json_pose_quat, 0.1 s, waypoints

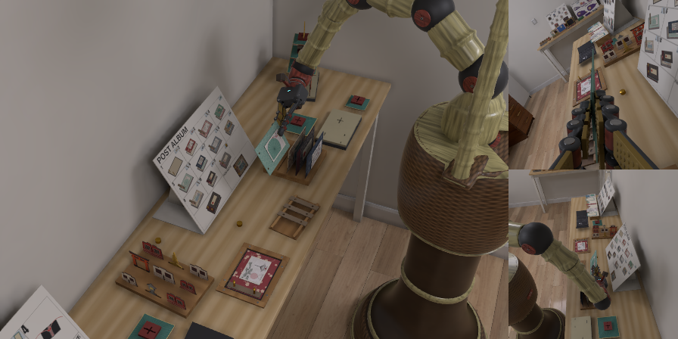R 573 199 200, -30 91 -29, 87 14 -47, 4. Base. Camera -338 1459 1447, 46 -57 -67, -79 -62 -1
{"arm": {"position": [0.573, 0.199, 0.200], "rotation": [0.556, -0.619, -0.511, -0.215], "gripper": 0.004}, "base": [0.000, 0.000, 0.000]}

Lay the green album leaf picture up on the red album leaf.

{"arm": {"position": [0.543, 0.252, 0.190], "rotation": [0.571, -0.664, -0.461, -0.147], "gripper": 0.000}, "base": [0.000, 0.000, 0.001]}
